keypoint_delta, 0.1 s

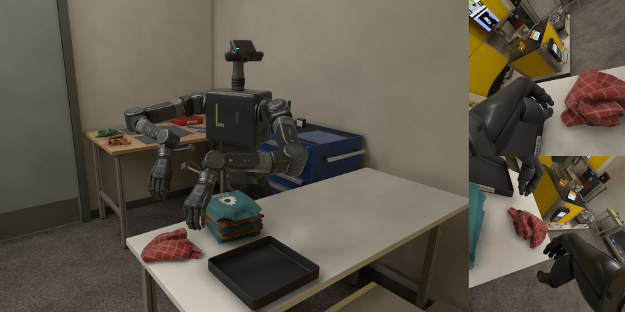R -262 544 1273, 0 100 1, -15 1 -99, 39, tips 15 20 124, 21 74 125, 4 74 125, -13 75 122, -28 76 110. L -128 561 1057, -2 100 -4, 41 5 91, 1, tips 14 -37 124, 22 -53 126, 4 -55 125, -13 -55 122, -28 -57 109. Base. Camera 1482, 0 29 96, 100 -2 0

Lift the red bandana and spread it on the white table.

R500500500501500504499500495t500500500i500500500m500500500r500500500l500500500 L503505500504500512495499492t500505500i500492500m500496500r500495500l500495500
